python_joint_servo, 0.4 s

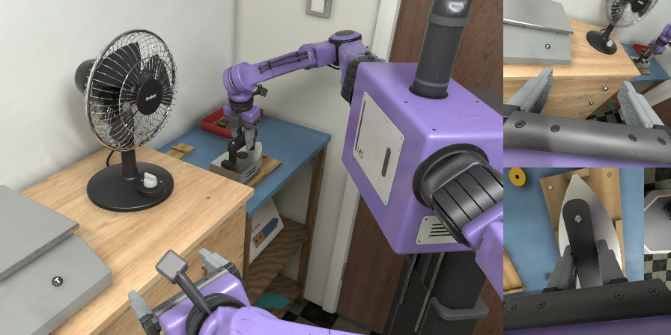R joints 94 104 75 127 -67 -110 8, 319 -459 111, -10 -14 -99, -78 63 0, 32. L joints 136 88 46 103 -6 -67 138, 511 301 321, 35 -87 -36, -87 -44 22, 94. Torso joints 816. Base. Camera 495 757 775, -14 -84 -52, -99 13 5
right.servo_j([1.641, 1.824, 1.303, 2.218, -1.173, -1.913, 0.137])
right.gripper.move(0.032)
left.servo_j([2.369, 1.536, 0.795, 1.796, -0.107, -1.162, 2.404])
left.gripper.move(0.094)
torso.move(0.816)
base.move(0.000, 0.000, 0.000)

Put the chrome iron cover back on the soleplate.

right.servo_j([1.634, 1.819, 1.278, 2.212, -1.209, -1.875, 0.123])
right.gripper.move(0.056)
